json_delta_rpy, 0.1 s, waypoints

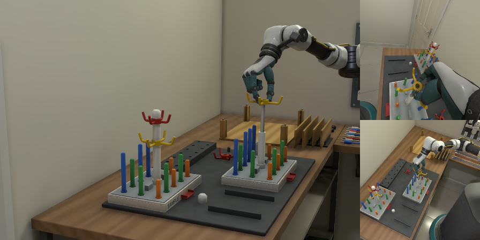R 437 -300 254, -6 33 -94, 94 35 6, 14, tips 15 24 124, 16 62 126, 7 44 66, -10 42 59, -21 40 53. Base. Camera 925 1207 541, -15 -96 -22, -99 16 0

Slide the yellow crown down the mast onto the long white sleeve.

{"arm": {"position": {"x": 0.0, "y": 0.0, "z": -6.0}, "grip": 0.00, "thumb": {"thumb_x": 0.1, "thumb_y": 5.0, "thumb_z": -1.0}, "index": {"index_x": 0.0, "index_y": -5.3, "index_z": -2.0}, "middle": {"middle_x": 0.0, "middle_y": 0.1, "middle_z": 0.2}, "ring": {"ring_x": -0.1, "ring_y": 0.0, "ring_z": 0.1}, "little": {"little_x": 0.4, "little_y": 0.0, "little_z": 0.0}}, "base": {"forward": 0.7, "left": -0.1, "turn_left": 0.0}}
